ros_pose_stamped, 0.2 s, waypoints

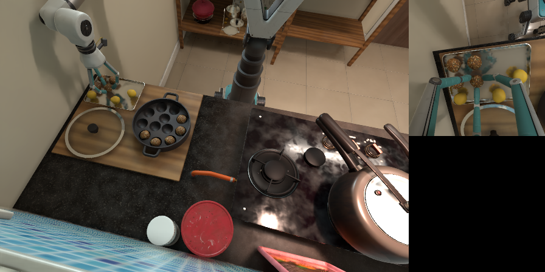R 372 -633 44, 0 -5 -100, 67 74 -4, 30, tips 0 -22 199, 18 11 199, -18 10 199. Base. Camera 909 -160 759, -46 -4 -89, -13 99 2
pose: {position: {x: 0.3716, y: -0.6335, z: 0.0442}, orientation: {x: 0.360, y: 0.932, z: -0.025, w: 0.009}}
gripper: {position: 0.0297}
thumb: {thumb_x: 0.0000, thumb_y: -0.0217, thumb_z: 0.1993}
index: {index_x: 0.0183, index_y: 0.0112, index_z: 0.1991}
middle: {middle_x: -0.0177, middle_y: 0.0103, middle_z: 0.1989}
base: {forward: 0.0000, left: 0.0000, turn_left: 0.000}

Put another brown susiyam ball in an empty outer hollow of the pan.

pose: {position: {x: 0.3734, y: -0.6221, z: 0.0806}, orientation: {x: 0.352, y: 0.936, z: -0.025, w: 0.009}}
gripper: {position: 0.0149}
thumb: {thumb_x: 0.0000, thumb_y: -0.0187, thumb_z: 0.1987}
index: {index_x: 0.0134, index_y: 0.0078, index_z: 0.1973}
middle: {middle_x: -0.0139, middle_y: 0.0082, middle_z: 0.1979}
